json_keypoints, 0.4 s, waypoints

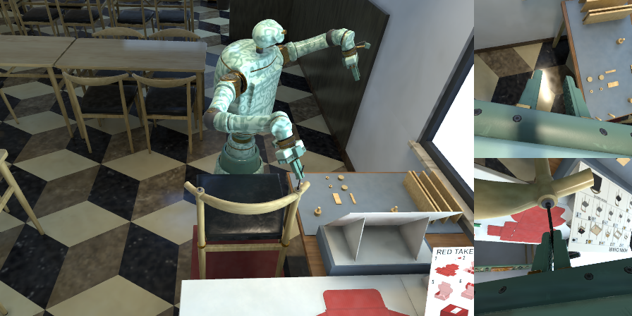R 599 -513 1135, 60 -10 -79, 17 99 0, 4. L 518 245 1225, 49 13 -86, 27 -96 1, 32. Base. Camera 905 -1412 1976, -42 64 -65, 81 58 5
{"right": {"points": [527.1, -500.7, 1229.8, 597.1, -525.3, 1134.7, 601.3, -501.3, 1134.7]}, "left": {"points": [459.5, 230.0, 1328.1, 525.4, 220.4, 1224.9, 511.4, 270.6, 1224.5]}, "base": [0.0, 0.0, 0.000]}

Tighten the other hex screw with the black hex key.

{"right": {"points": [526.1, -501.0, 1226.3, 596.6, -523.2, 1131.2, 599.9, -503.5, 1131.1]}, "left": {"points": [459.4, 230.2, 1328.1, 525.2, 220.5, 1224.9, 511.3, 270.8, 1224.5]}, "base": [0.2, 0.2, 0.000]}
